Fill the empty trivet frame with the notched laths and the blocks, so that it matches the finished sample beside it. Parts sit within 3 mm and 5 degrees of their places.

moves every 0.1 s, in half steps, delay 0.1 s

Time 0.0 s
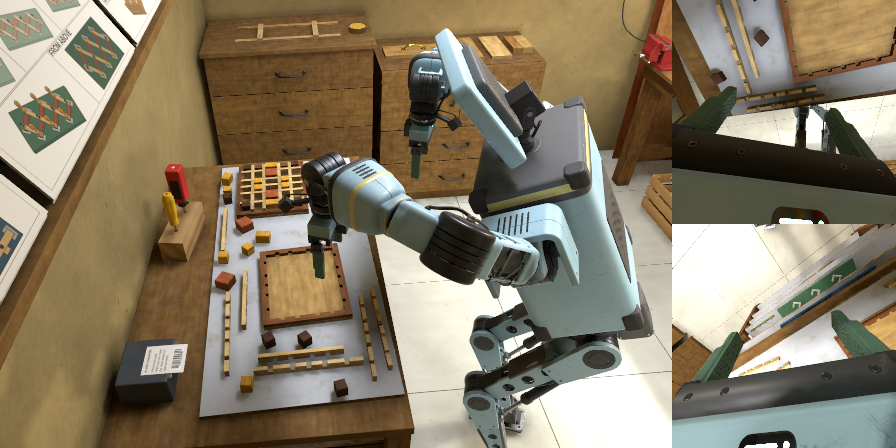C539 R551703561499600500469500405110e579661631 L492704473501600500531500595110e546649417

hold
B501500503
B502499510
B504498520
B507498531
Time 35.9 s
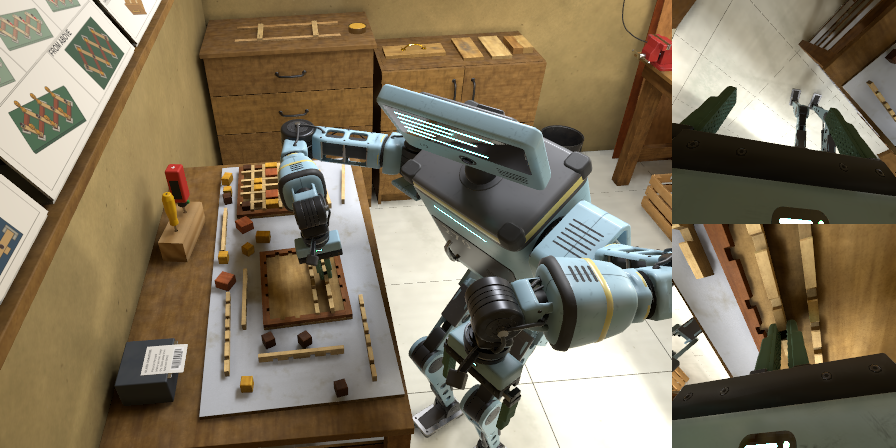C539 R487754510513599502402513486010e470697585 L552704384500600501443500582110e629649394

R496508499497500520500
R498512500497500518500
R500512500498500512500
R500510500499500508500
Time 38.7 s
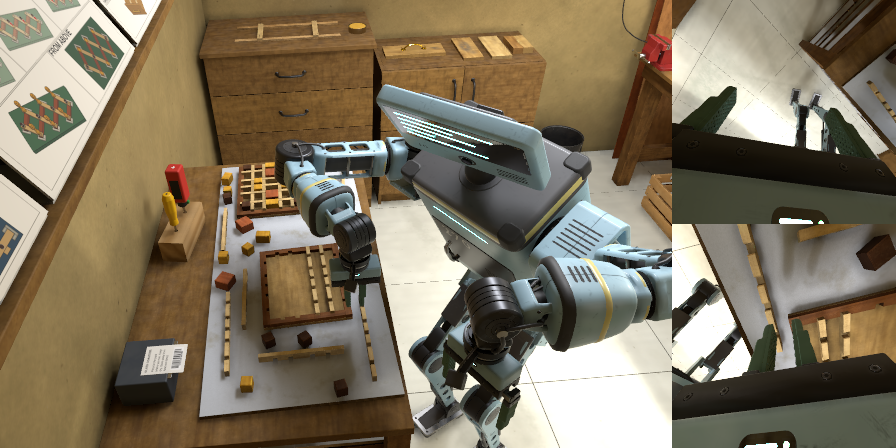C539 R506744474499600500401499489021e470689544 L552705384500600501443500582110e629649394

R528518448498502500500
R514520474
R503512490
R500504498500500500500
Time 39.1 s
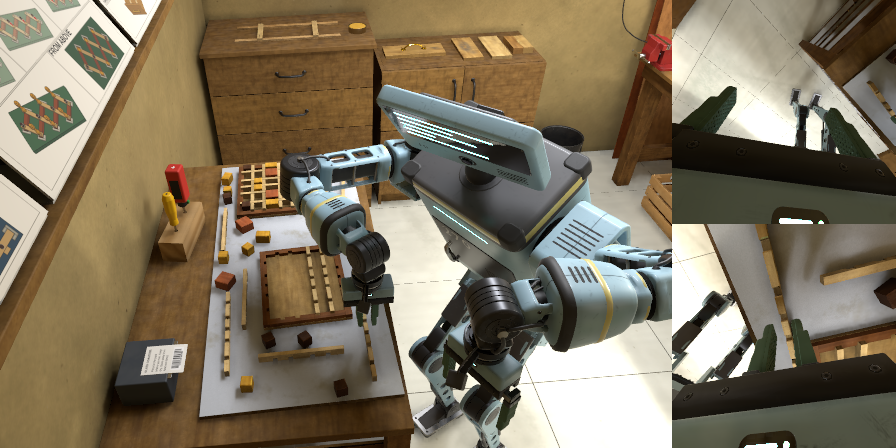C539 R512748464499600499400499491021e474691531 L552705384500600501443500582110e629649394

hold
hold
R500512502
R500526502
R500544500
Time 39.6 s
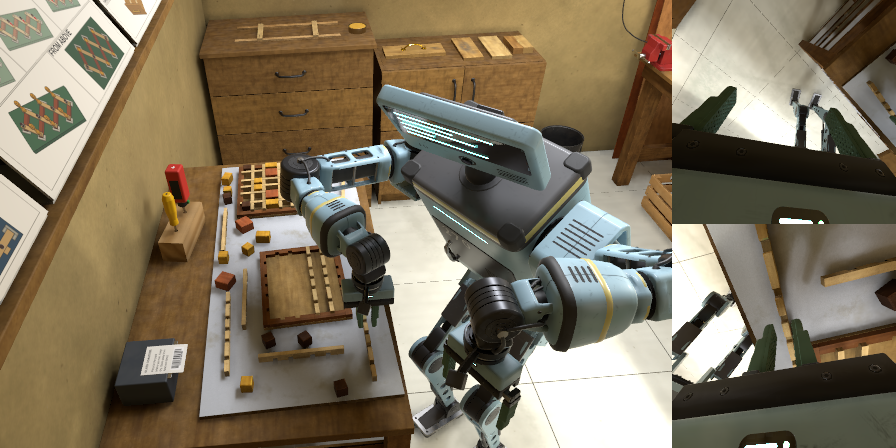C539 R512749464499600500400499491021e474691531 L552704384500600501443500582110e629649394

R500552500e501522496
R500540500
R500518500
hold
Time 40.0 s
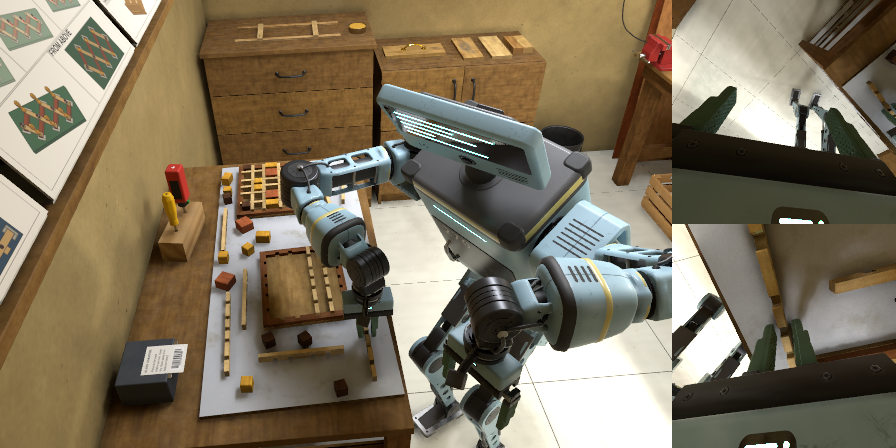C539 R512758464500600500400500491021e474696530 L552704384500600501443500582110e629649394

hold
R500498500500500500480
hold
hold
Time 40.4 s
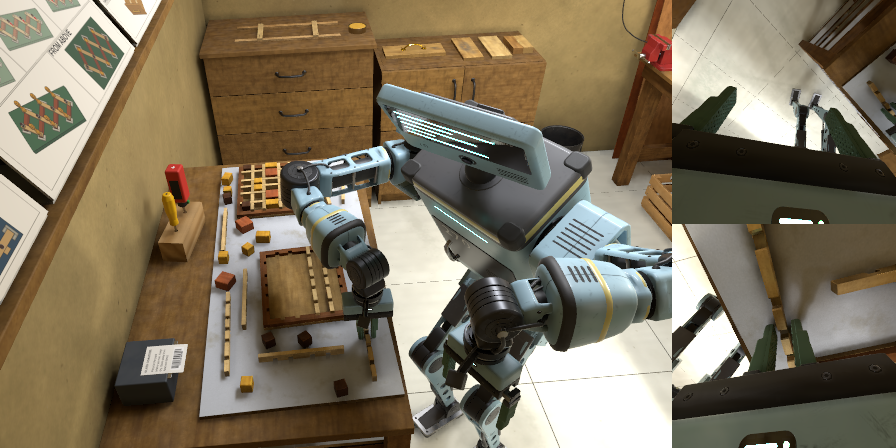C539 R512759464500600500400500491019e474696530 L552705384500600501443500582110e629649394

hold
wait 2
R500486500
R498466500
R491440509
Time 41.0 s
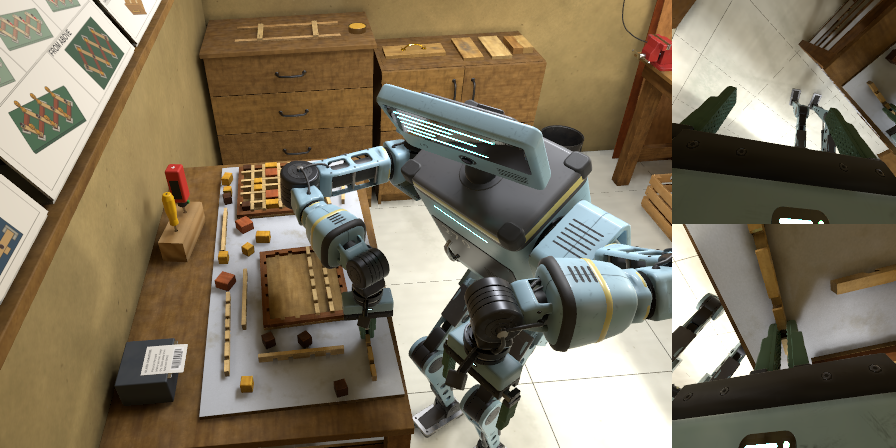C539 R512758464500600500400500491010e474695530 L552705384500600501443500582110e629649394

R481428521500500498500
R455444544501498496500
R432472565503498492500
R422492575503498492500
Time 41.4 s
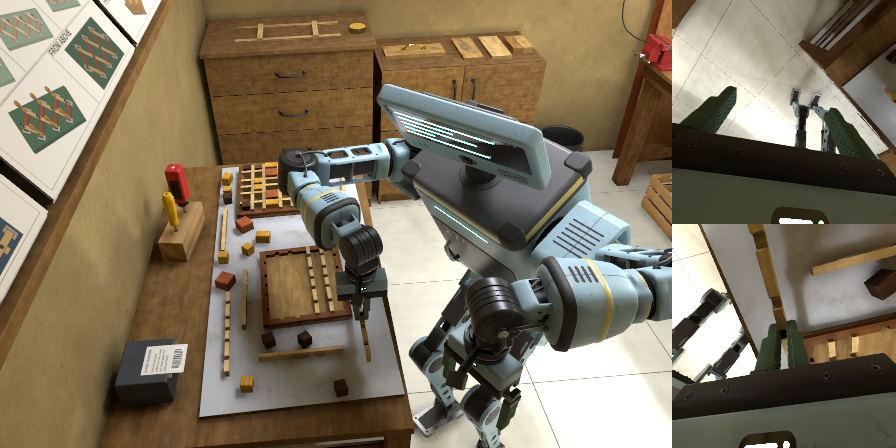C539 R507745469500600499400500490010e472690538 L553704384500600501443500582110e629649394

R422498577501498492500e483506603
R422500577501498494500e492502598
R422498575503498494500 Le500500500
R420500575503498494500
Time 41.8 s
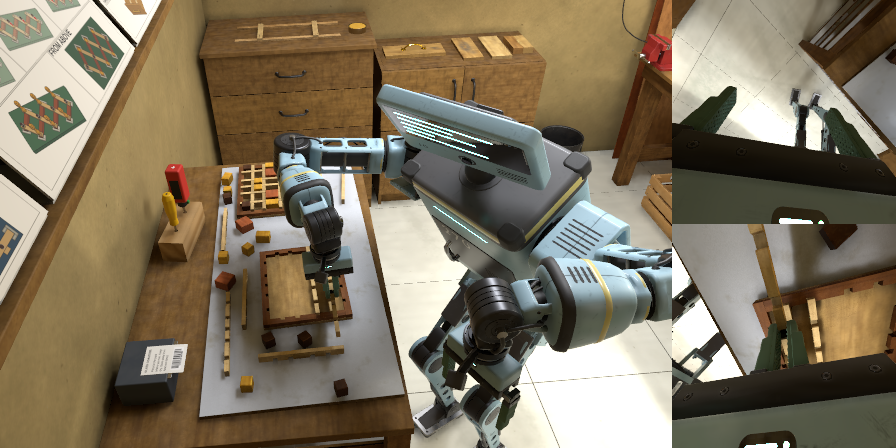C539 R490744486506600501401506489010e468691560 L552705384500600501443500582110e629649394

R422506577503498492500e506510584
R425508572501498494500
R434522563501498494500
R455530542
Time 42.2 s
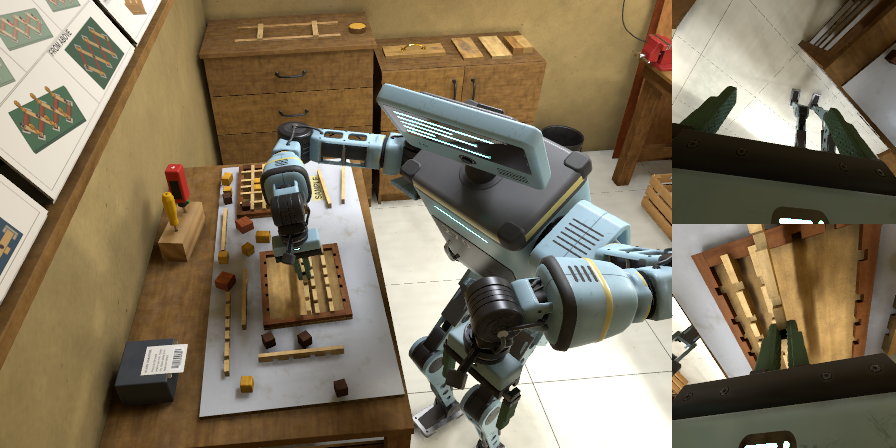C539 R473745502511599502402512487010e469693577 L552704384500600501443500582110e630649394

R479530521
R493520507
hold
hold
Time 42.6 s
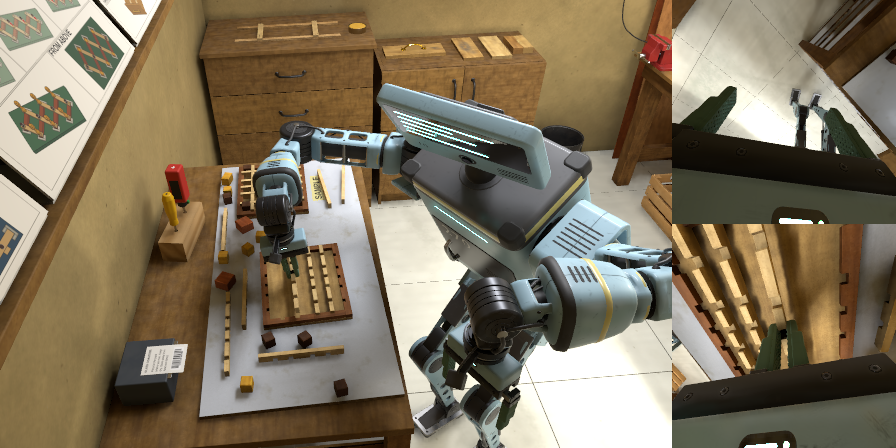C539 R467750508513599503402513487010e470696583 L552705384500600501443500582110e629649394

hold
R500502500
R500506500
R500510500
R500512500
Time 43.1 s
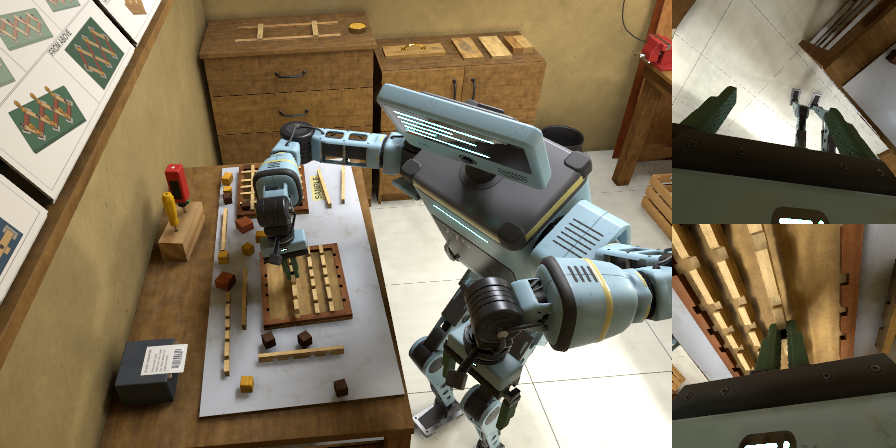C539 R467751508513599503402513487010e470697583 L552704384500600501443500582110e629649394

R500512500502500500500
R500512500
R500508498500500500500
R501504494498500500500
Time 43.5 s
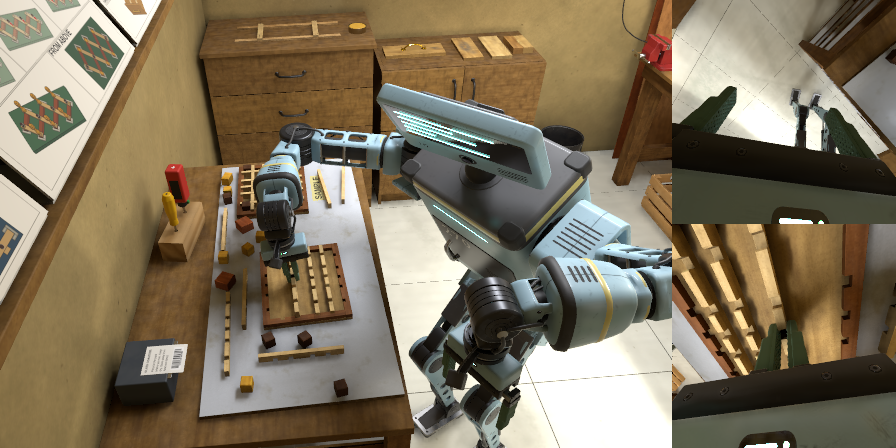C539 R467754508513599503402513487010e469698582 L552704384500600501443500582110e629649394

R499504494498500500500
hold
R494504497
R490504499
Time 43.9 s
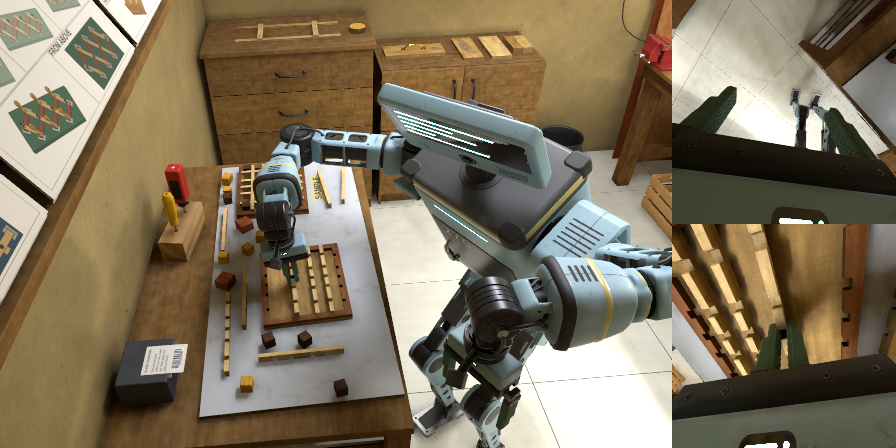C539 R466754508513599503402513486010e469698582 L552704384500600501443500582110e629649394

R492506499497500508500
R496508499497500518500
R496510499497500520500
R498510500498500514500
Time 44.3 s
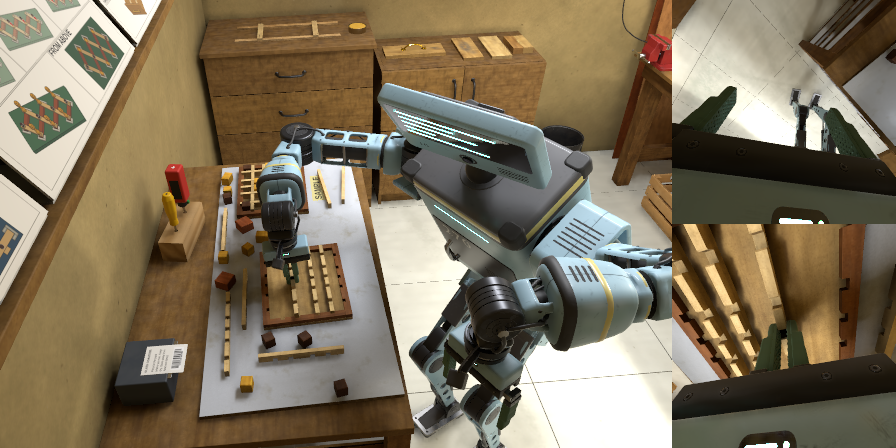C539 R466755508506600501401506486010e470698583 L553704384500600501443500582110e629649394

R500510500499500510500
R500510500499500508500
hold
hold
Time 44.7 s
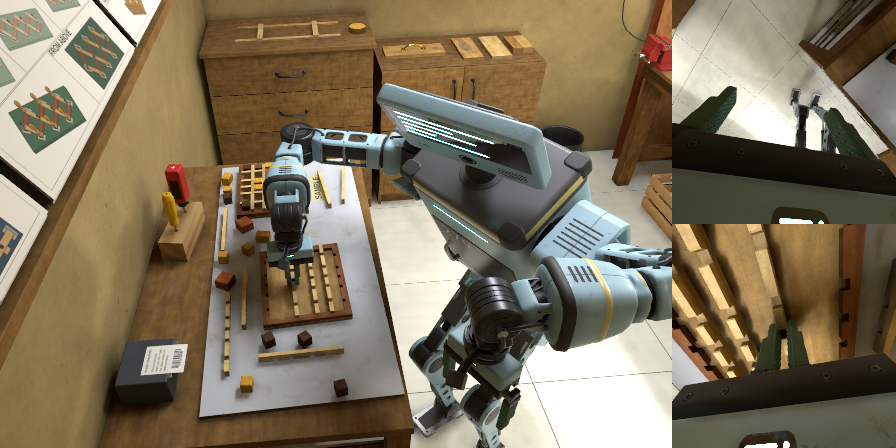C539 R466757508499600500401499487010e470698584 L552704384500600501443500582110e629649394

hold
R500500500500500500500
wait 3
R500500500500500500510
R500500500500500500508
hold
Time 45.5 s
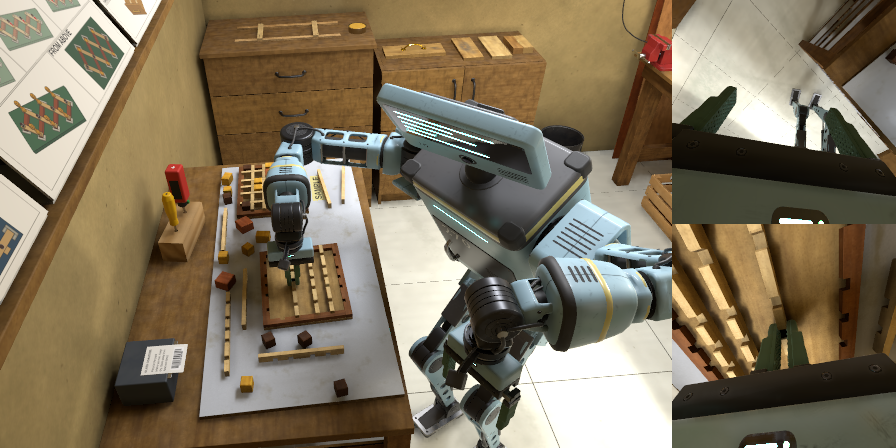C539 R466757508499600500401499487012e470698584 L552704384500600501443500582110e629649394

hold
R500498500
R500486500
R496468497
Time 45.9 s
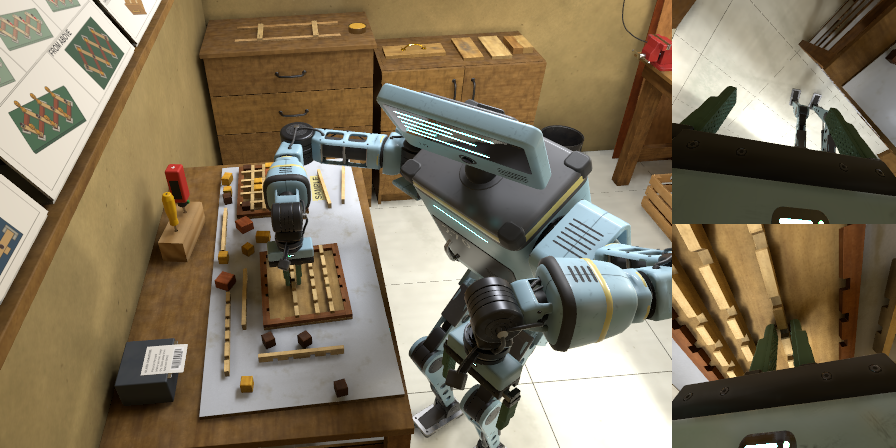C539 R466756508499600500401499487018e470698584 L552704384500600501443500582110e629649394

R484448485
R468440467500500498503
R447456446
R431480431
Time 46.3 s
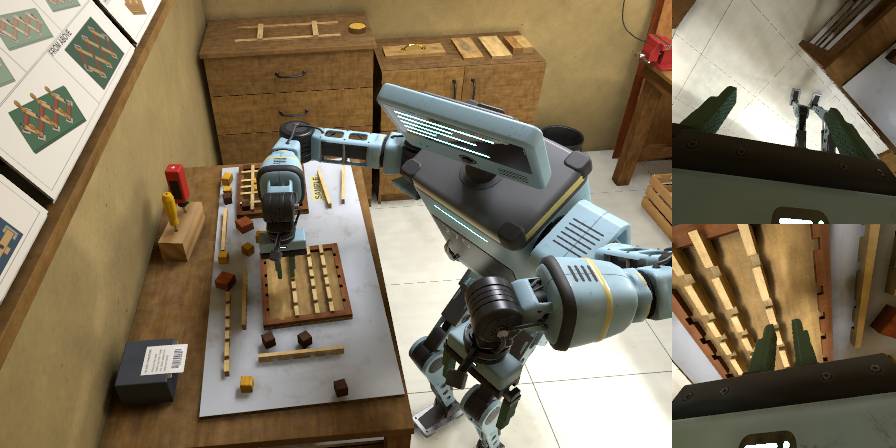C539 R461745503499600500401499487021e469695580 L552704384500600501443500582110e629649394

R426494424e491492412
R425500422e497492411
R423500422
R424504424
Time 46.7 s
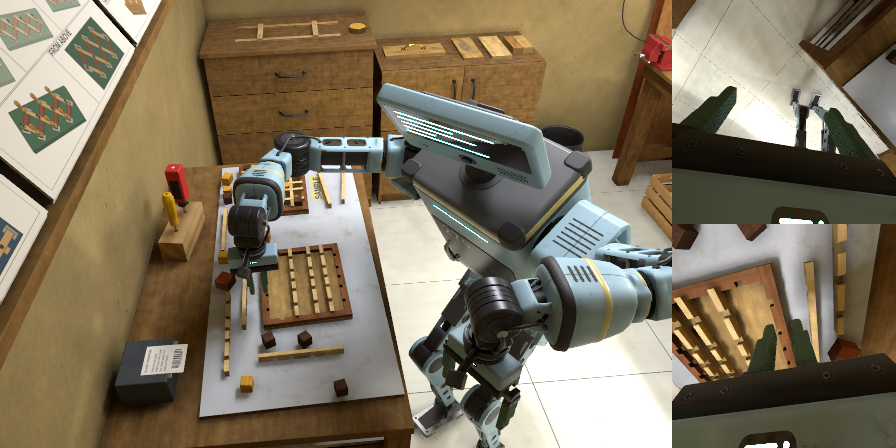C539 R445744487500600500401500487021e467693562 L552704384500600500443500582110e629649394

R431508431
R438510438
R454516455
R472522472
